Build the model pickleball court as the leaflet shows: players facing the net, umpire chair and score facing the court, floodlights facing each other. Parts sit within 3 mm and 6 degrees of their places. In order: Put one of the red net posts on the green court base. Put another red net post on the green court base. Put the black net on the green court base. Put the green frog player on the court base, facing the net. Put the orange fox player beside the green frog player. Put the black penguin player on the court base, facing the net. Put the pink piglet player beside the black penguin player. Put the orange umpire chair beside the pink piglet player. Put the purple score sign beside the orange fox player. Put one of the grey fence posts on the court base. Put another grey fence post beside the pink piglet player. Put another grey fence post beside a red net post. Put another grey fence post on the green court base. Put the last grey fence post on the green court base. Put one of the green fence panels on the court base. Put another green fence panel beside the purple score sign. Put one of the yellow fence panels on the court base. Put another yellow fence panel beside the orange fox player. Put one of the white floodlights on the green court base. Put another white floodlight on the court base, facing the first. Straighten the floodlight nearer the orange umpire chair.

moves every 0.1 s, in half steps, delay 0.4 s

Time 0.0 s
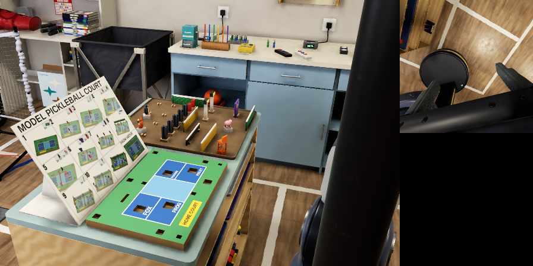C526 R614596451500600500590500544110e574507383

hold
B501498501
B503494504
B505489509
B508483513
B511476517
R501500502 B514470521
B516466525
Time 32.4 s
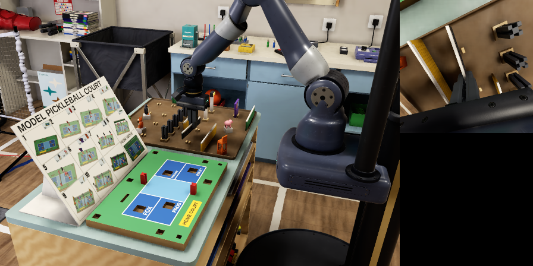C526 R497649566500600500408500540003e545523540

R487486391498552501500
R485488390498554501500
R485488390500554500500
R485486390500552500500
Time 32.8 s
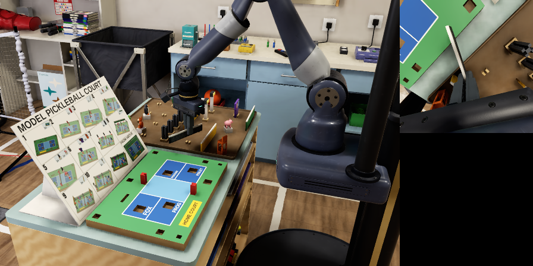C526 R494643540501600500434500575003e546519527

R485486390498552501500
R485490393497552500500
R485494393497552500500
R487502401498548501500
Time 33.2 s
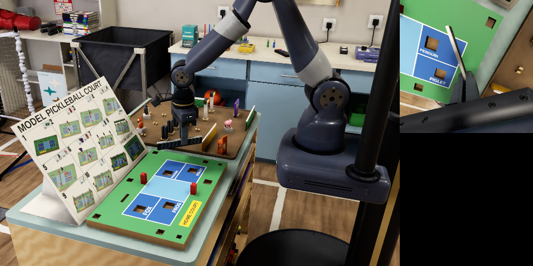C526 R490641516500600501468499595003e546518515

R489510410498544501500
R493520435498532501500
R496528462498516501500
R498520484500508500500
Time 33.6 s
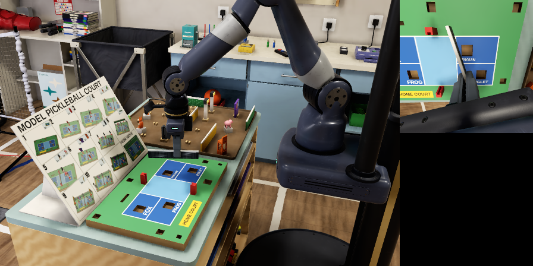C526 R487639492501600500507500600003e545520504

hold
R501498502498500501500
hold
hold
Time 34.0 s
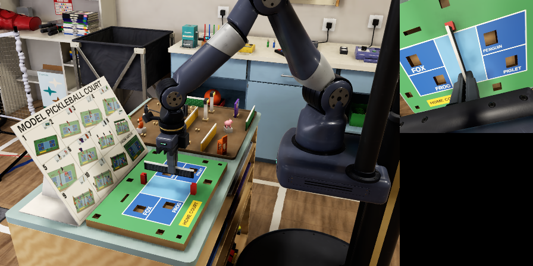C526 R485643477500600500530500595003e541524496

hold
hold
R502498503
hold
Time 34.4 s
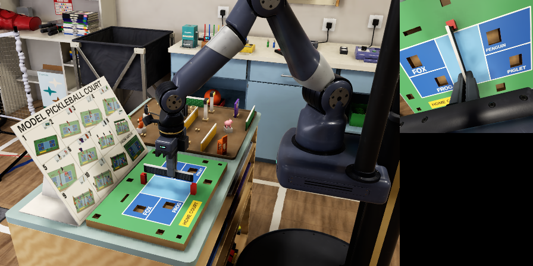C526 R485644476500600500531500595003e541524496

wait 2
R500504503
R500508503
R500510503
R501510502
R501510502
